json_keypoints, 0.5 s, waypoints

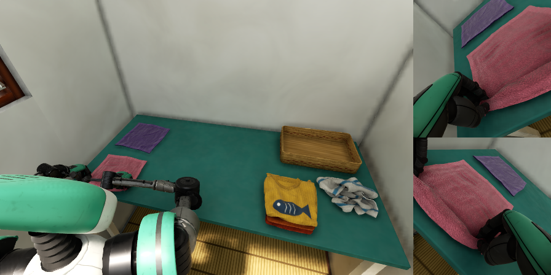R 540 61 817, 4 9 -99, 99 -14 2, 0, tips 15 49 119, 21 60 126, 3 58 124, -12 53 121, -28 55 110. L 624 259 818, 3 -1 -100, -93 36 -4, 0, tips 19 -47 121, 22 -61 126, 4 -53 124, -13 -51 122, -27 -53 110. Base. Camera -174 -298 1651, 78 -9 -62, -14 -99 -4
{"right": {"points": [535.6, 50.0, 936.4, 530.0, 62.8, 816.8, 549.8, 60.0, 817.2], "thumb": [15.2, 49.2, 119.3], "index": [20.5, 60.3, 125.5], "middle": [3.2, 57.7, 124.1], "ring": [-12.1, 52.7, 121.0], "little": [-27.9, 55.3, 109.5]}, "left": {"points": [619.4, 260.7, 937.7, 614.3, 262.5, 817.4, 632.9, 255.3, 818.1], "thumb": [18.7, -46.6, 120.8], "index": [22.3, -61.4, 126.5], "middle": [3.8, -52.7, 123.9], "ring": [-12.5, -51.1, 121.5], "little": [-27.3, -53.0, 109.6]}, "base": [0.0, 0.0, 0.000]}

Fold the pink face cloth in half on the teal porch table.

{"right": {"points": [540.0, 46.0, 965.2, 534.0, 58.8, 845.6, 553.8, 55.9, 846.0], "thumb": [20.2, 74.3, 103.2], "index": [19.8, 35.2, 114.6], "middle": [4.8, 45.7, 119.5], "ring": [-12.2, 53.4, 121.3], "little": [-27.9, 54.3, 109.5]}, "left": {"points": [622.7, 257.4, 965.0, 617.0, 259.7, 844.8, 635.6, 252.4, 845.4], "thumb": [21.0, -77.2, 101.9], "index": [18.9, -32.3, 113.7], "middle": [4.8, -43.5, 119.1], "ring": [-12.5, -49.6, 121.6], "little": [-27.4, -52.2, 109.6]}, "base": [0.1, 0.3, 0.001]}
